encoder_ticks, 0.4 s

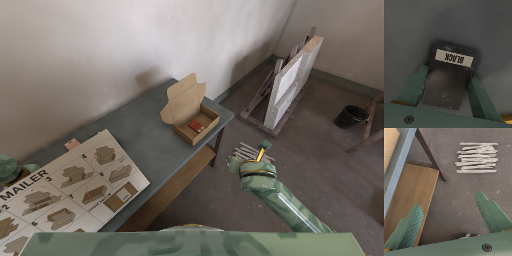R joints 2 26 -39 136 30 -123 102, 348 -192 150, 56 -17 -81, -31 -95 -1, 75. L joints 67 73 -121 63 126 -43 86, 296 625 12, 0 1 -100, 100 9 0, 55. Torso joints 427. Base. Head 0 52. Camera 113 0 658, 62 0 -78, 0 -100 0
2065,2344,1605,3592,2385,649,3207,75,2805,2883,669,2766,3485,1564,3025,55,427,0,0,2048,2048,2635

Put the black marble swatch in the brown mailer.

2070,2349,1611,3592,2395,651,3200,78,2979,3047,716,2954,3339,1358,3202,44,427,0,0,2048,2048,2636
